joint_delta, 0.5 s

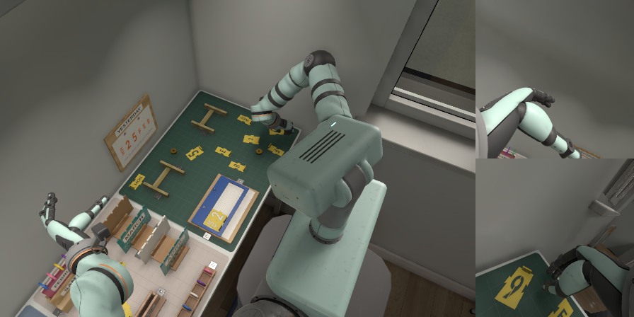R joints 77 79 -125 96 -118 81 -5, 293 -537 59, 15 -23 -96, -93 -36 -5, 12, tips 12 27 105, 20 52 106, 5 51 105. L joints 60 97 -21 128 -121 51 -67, 452 201 588, 44 -85 -28, -89 -45 -1, 81, tips 13 10 103, 18 -89 104, 3 -89 105. Torso joints 322. Base. Camera 38 335 1196, 26 -49 -83, -88 -47 0

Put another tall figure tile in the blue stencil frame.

R468498496471430484461501t500500500i500500500 L509501501497508507493500 T495 B500500500
